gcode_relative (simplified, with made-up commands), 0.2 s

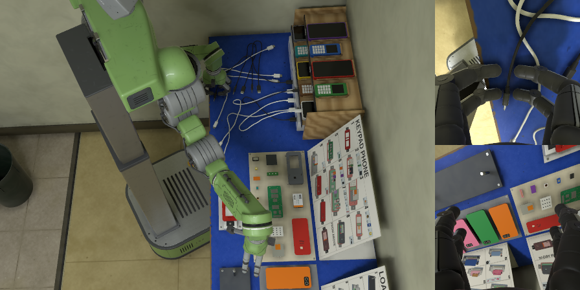R 98 -601 1007, 0 0 -100, 70 71 0, 126, tips 18 -74 147, 18 74 147, -18 74 147, -18 -74 147. L 314 109 797, 1 0 -100, 84 -55 0, 15, tips 18 15 130, 18 -16 130, -18 -15 130, -18 16 130. Base. Camera -124 -968 2527, 17 44 -88, 88 -47 -6

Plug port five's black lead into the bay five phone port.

T2 G91 G1 X-0.5 Y0.1 Z-1.1
